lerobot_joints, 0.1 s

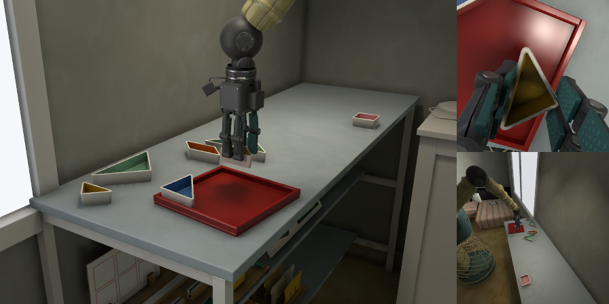R joints 135 12 20 106 -38 -39 44, 726 -138 95, 0 -1 -100, -11 -99 1, 41. Torso joints 613. Base. Camera 266 721 436, 47 -82 -34, -87 -50 0
{"j1.pos": 135.4, "j2.pos": 11.9, "j3.pos": 20.4, "j4.pos": 106.1, "j5.pos": -38.2, "j6.pos": -39.1, "j7.pos": 44.4, "grip.pos": 37, "t1.pos": 613.4, "forward.pos": 0.0, "left.pos": 0.0, "turn_left.pos": 0.0}

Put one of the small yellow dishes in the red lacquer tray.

{"j1.pos": 135.0, "j2.pos": 8.0, "j3.pos": 22.8, "j4.pos": 105.5, "j5.pos": -36.3, "j6.pos": -38.9, "j7.pos": 49.1, "grip.pos": 30, "t1.pos": 612.8, "forward.pos": 0.0, "left.pos": 0.0, "turn_left.pos": 0.0}
